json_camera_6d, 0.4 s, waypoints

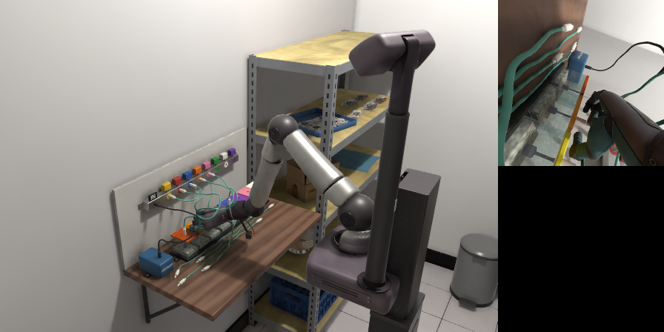R -201 215 1708, -77 8 64, -59 28 -75, 25, tips 16 19 107, 16 75 108, 7 43 74, -10 40 66, -22 39 59. Base. Camera 1854, 0 -91 -41
{"arm": {"position": [-0.201, 0.215, 1.708], "rotation": [0.244, 0.955, 0.168, -0.594, 0.284, -0.753], "gripper": 0.025, "thumb": [0.016, 0.019, 0.107], "index": [0.016, 0.075, 0.108], "middle": [0.007, 0.043, 0.074], "ring": [-0.010, 0.040, 0.066], "little": [-0.022, 0.039, 0.059]}, "base": [0.000, 0.000, 0.000]}

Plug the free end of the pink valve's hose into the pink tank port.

{"arm": {"position": [-0.077, 0.232, 1.622], "rotation": [0.244, 0.955, 0.169, -0.593, 0.284, -0.753], "gripper": 0.025, "thumb": [0.017, 0.019, 0.106], "index": [0.016, 0.075, 0.108], "middle": [0.007, 0.044, 0.074], "ring": [-0.010, 0.040, 0.066], "little": [-0.021, 0.039, 0.059]}, "base": [0.000, 0.000, 0.000]}
